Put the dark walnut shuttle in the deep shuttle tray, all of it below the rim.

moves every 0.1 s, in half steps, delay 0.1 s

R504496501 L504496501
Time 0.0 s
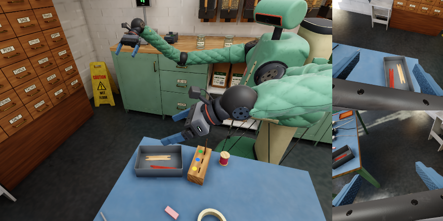C537 R435586505465558427410500544110e531632609 L499595351419555520528507596110e666535322

R503494503 L504494501
R501488503e498492493 L502488501e484490497
R501478503e498482493 L502478501e482478496
R504468501e498472493 L502468501e485468495
R504460501e498464495 L504460501e485460495
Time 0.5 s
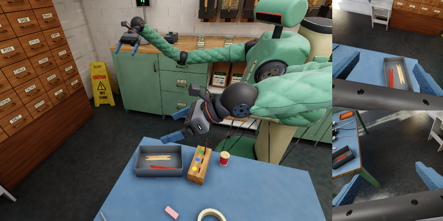C537 R435583506465558427410500544110e530630609 L499593351419555520528507596110e666533322

R504452501e496458492 L503452503e484456497
R502444501e494452492 L503442503e487456495
R504444501e494452492 L504444501e487458495
R503450503e496454494 L502450501e485456495
R503454503e498458495 L502454501e483456494
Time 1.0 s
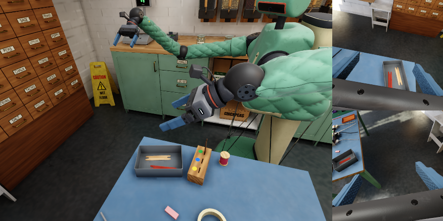C537 R435571505465558427410500544110e530618609 L499580351419556520528507596110e667523322

R501452503e496456492 L501450503e485454495
R502454501e496458492 L504452501e484454497
R504452501e496456492 L504450501e484454497
R504456501e498460495 L504454501e483456494
R503452503e498458493 L503452503e483456494
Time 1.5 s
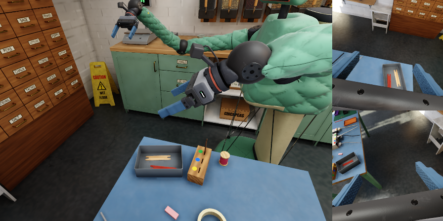C537 R435559505465558427410500544110e530607609 L499569351419556520528507596110e667511323

R501452503e496456492 L503450503e483454494
R504448501e496452492 L502448501e484452497
R504452501e496456492 L502454501e482456496
R504454501e496458492 L504454501e483458494
R501454503e496458492 L503452503e483454494
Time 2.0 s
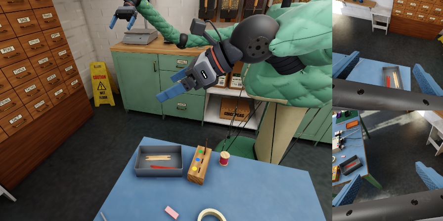C537 R435548506465558427410500544110e530596609 L499558351419556520528507596110e667500323

R504454501e498458493 L504454501e482452496
R503454503e498456493 L504454501e482452496
R503454503e498458493 L504454501e483454494
R503450503e496454492 L503448503e483452494
R504450501e496454492 L503448503e482452496
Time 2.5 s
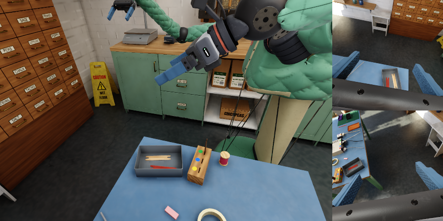C537 R435537506465558427410500544110e530584609 L499546351419555520528507596110e667489322

R504450501e496454492 L504450501e482454496
R504452501e496456492 L502452501e482454496
R504456501e496460492 L502456501e481456493
R504454501e496458492 L504454501e483456494
R503456503e496458492 L504454501e483456494
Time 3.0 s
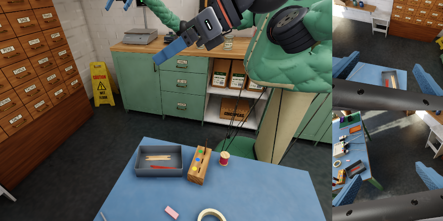C537 R435526505465558427410500544110e530573609 L499535351419556520528507596110e667477323

R503460503e498462493 L504458501e480454495
R503472503e498472493 L503470503e479458495
R504478501e496480492 L503480503e479472495
hold
hold
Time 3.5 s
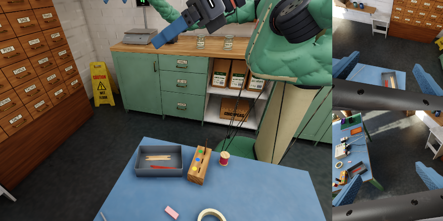C537 R435518506465558427410500544110e531565609 L499528351419555520528507596110e666467323

hold
hold
hold
L509512503500500500460
L516534503500502500460
L527562503500502500460
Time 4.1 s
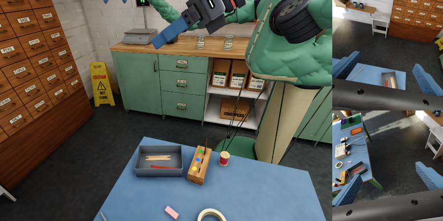C537 R435518505465558427410500544110e531564609 L500529351419556520528507596110e667467323

R502496501 L535582504500502500460
L542596506501502498472
L547602512
L548598515503502499500
L552600516
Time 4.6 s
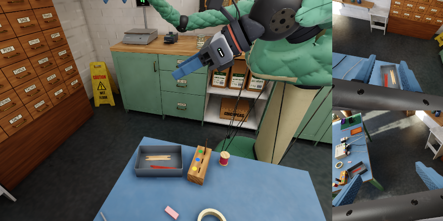C537 R435518505465558427410500544110e531564609 L508551352420556522530507595049e667468322

L553598517501504498500
L555598517
L556596522501502496500
L558598523501502496500e422480492
L558598527501504498500e424502480
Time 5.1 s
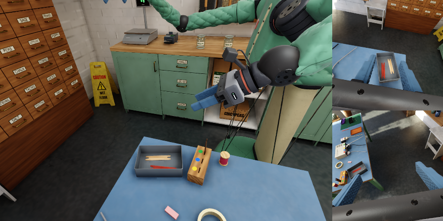C537 R435518505465558427410500544110e531564609 L521577356421556524532505595049e659464322

L557596524501504498500e426514474
L558594527e426526470
L558594529501502498500e428540464
L557594531501504496500e429550462
L557594531e429562460
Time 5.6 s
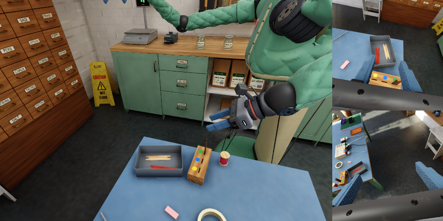C537 R435518505465558427410500544110e531564609 L535603363422557527535504594049e643468317

L554594532503504497500e430572458
L548590532503504499500e436578458
L539580529501504498500
L530566523501502498500
L522548516501502498500
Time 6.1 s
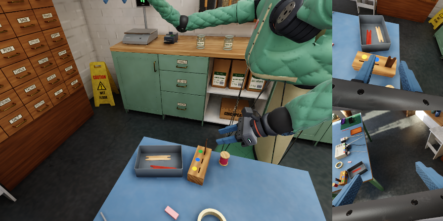C537 R435518505465558427410500544110e531564609 L547626371424558530538501592049e628484307

L513532511501502498500
L508516507
hold
hold
hold
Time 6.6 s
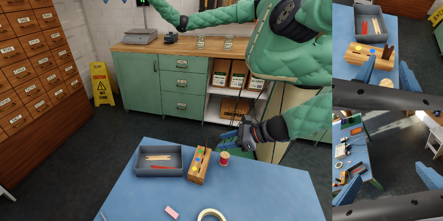C537 R435518506465558427410500544110e531564609 L550635373425559531539500592049e623492304

hold
L502496501
L504494501
hold
L504494501
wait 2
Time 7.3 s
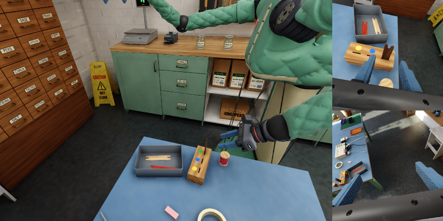C537 R435518505465558427410500544110e531564609 L550634373425559531539500592049e624491305

L489508507
L476520513
L464530519
L460530518
L464528519
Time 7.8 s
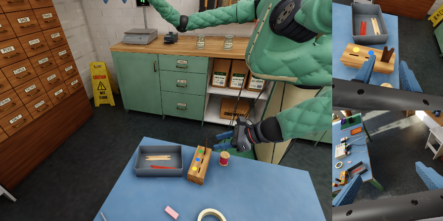C537 R435518505465558427410500544110e531564609 L545638375425559532539500592049e620497303

L468524518
L476518513
L481514510
L491506507
hold
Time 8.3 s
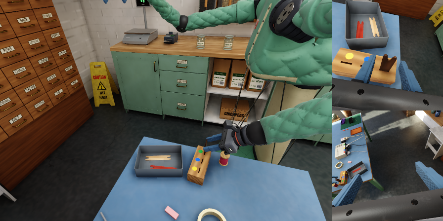C537 R435518505465558427410500544110e531564609 L537644379425559532539500592049e614508300

hold
hold
L502498501500502500473
hold
L502498501500500500500
hold
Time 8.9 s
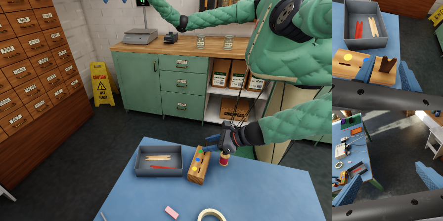C537 R435518505465558427410500544110e531564609 L536645379426559532540500592049e614508300

L504496501
hold
L504486501
L502466501500500500496
L502446501
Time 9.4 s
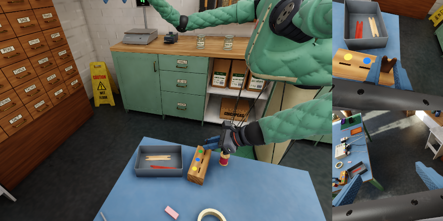C537 R435518505465558427410500544110e531564609 L536644379426559532539500592025e614508300

L501434503503496499500
L497440501509488499500
L494460500518480498500
L488478498525474496500
L488486498527470495500
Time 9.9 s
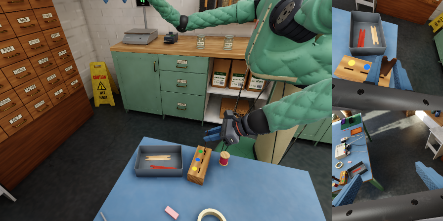C537 R435518506465558427410500544110e531564609 L536632379424558530532494594025e620497303

L488488498527470495500
L488490498525470494500
L486490497525470496500
L485490499525468496500
L484492498525470494500
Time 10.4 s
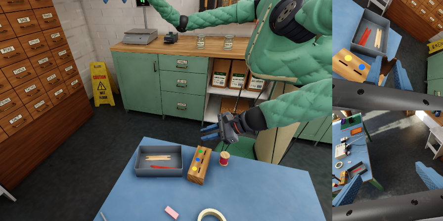C537 R435518505465558427410500544110e531564609 L532629378420556523508472596025e622500302

L482492498525470494500
L480492495525470494500
L482494496525470494500
L482496498525468494500
L481496500525470496500
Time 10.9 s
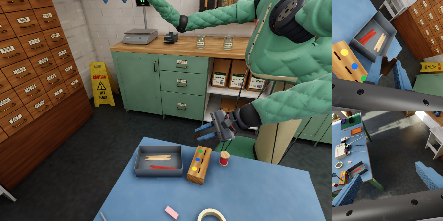C537 R435518505465558427410500544110e531564609 L526628377418556513479449583025e621504301

L479498499527470495500
L478498496527470495500
L477498498525470494500
L477498498525470494500
L478500496525468494500
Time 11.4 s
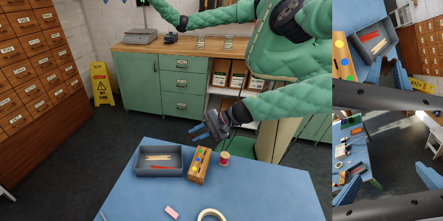C537 R435518505465558427410500544110e531564609 L520628376418558505456433561025e619510300

L478500496525470494500
L475502498525470494500
L477502498525470494500
L477502498525470496500
L477502498525470496500
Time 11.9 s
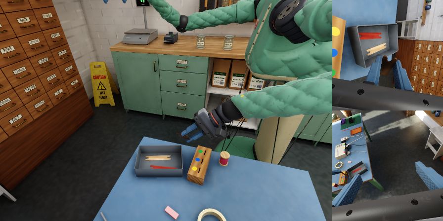C537 R435518505465558427410500544110e531564609 L514629375422562497440426529025e616516299

L477504498525470494500
L477506498525468494500
L477506498525470494500
L478506501527470495500
L479506499527470495500
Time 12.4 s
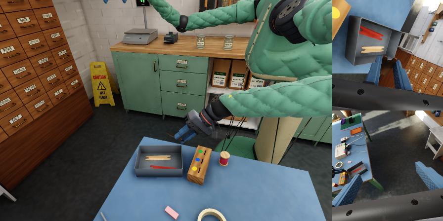C537 R435518505465558427410500544110e531564609 L507631374427567491433426495025e612522298

L479508499525470494500
L479508499525470494500
L480508502525468494500
L481510500525470494500
L483510500525470494500
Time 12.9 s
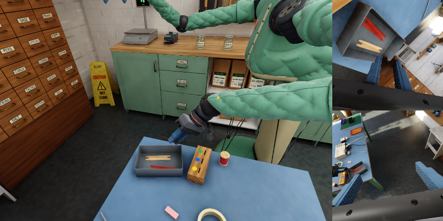C537 R435518505465558427410500544110e531564609 L501634374433574488436435459025e608527299

L485510501525470494500
L485510501527470495500
L485510501527470495500
L487510500525470494500
L489512502525470494500
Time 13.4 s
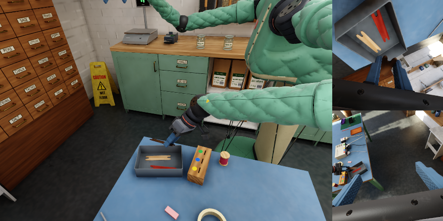C537 R435518505465558427410500544110e531564609 L496638374440580489448452429025e604531299

L489514502525470496500
L490514503525470494500
L493512502525470494500
L493512502527470495500
L495514502525470494500
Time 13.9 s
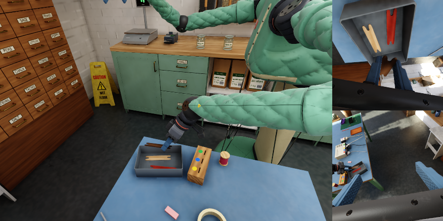C537 R435518505465558427410500544110e531564609 L493642374447584492466470411025e601535299

L499514504525472496500
L499514502523474495500
L501510503518478496500
L501506503514484496500
L501504503509488499500
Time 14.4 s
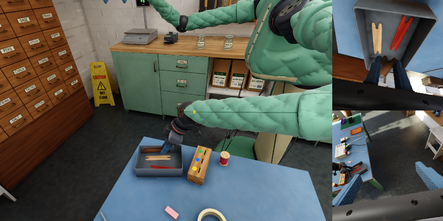C537 R435518505465558427410500544110e531564609 L492646374452588499491494401025e600536300

L502502501507492498500
L504500501504496499500
L504498501502498501500
L504496501
hold
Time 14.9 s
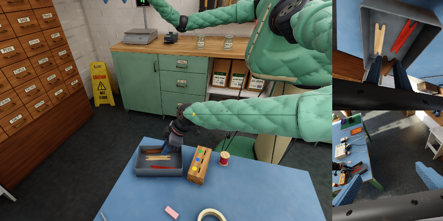C537 R435518505465558427410500544110e531564609 L492648374453588501497500400025e599536300

L502496501
L501508503
L501528503
L502546501
L504556501
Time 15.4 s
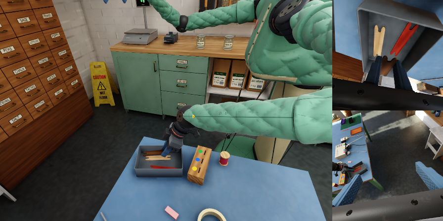C537 R435518505465558427410500544110e531564609 L492652375453588501498500400025e598538300

L504556501
L504546501500500500500
L504536501
L502526501
L501516503
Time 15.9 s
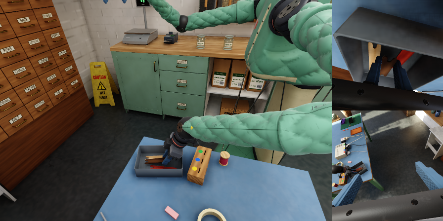C537 R435518505465558427410500544110e531564609 L492664374453588501497500400025e594544301

hold
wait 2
L502498501500500500513
hold
hold
L504496501
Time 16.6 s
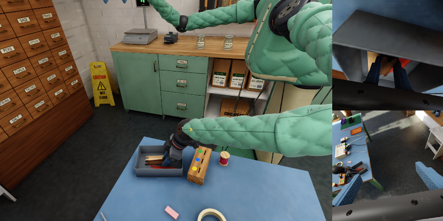C537 R435518505465558427410500544110e531564609 L492666375453588501497500400026e593546302

hold
hold
L502484501
L504462501
L508438501
L515420501
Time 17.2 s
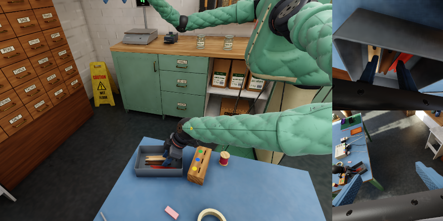C537 R435518505465558427410500544110e531564609 L492665374453588501497500400038e594544301

L523406500
L536398500e544454488
L544410501
L546420501
L544440501
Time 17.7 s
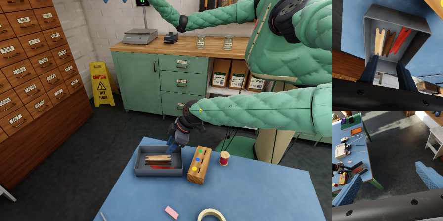C537 R435518506465558427410500544110e531564609 L498642374453588501497500400038e605531299

L536460500
L523476502
hold
hold
hold
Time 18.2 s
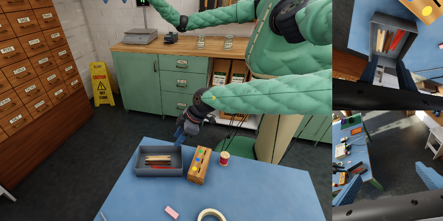C537 R435518505465558427410500544110e531564609 L505632374453588501497500400038e613524298

hold
L504496501
hold
hold
hold
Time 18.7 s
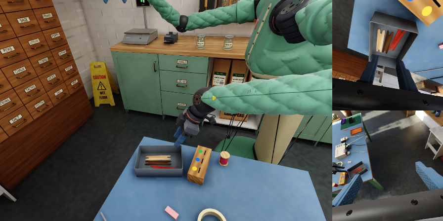C537 R435518505465558427410500544110e531564609 L506633374453588501497500400038e614524298

hold
hold
hold
hold
hold
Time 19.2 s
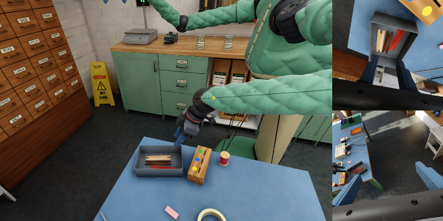C537 R435518505465558427410500544110e531564609 L505633374453588501497500400038e614524298

hold
hold
hold
hold
hold
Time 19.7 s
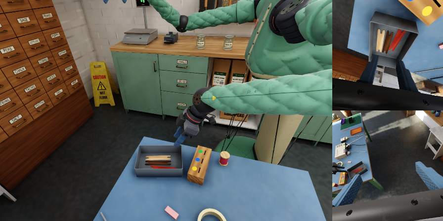C537 R435518505465558427410500544110e531564609 L505633374453588501497500400038e614524298

done
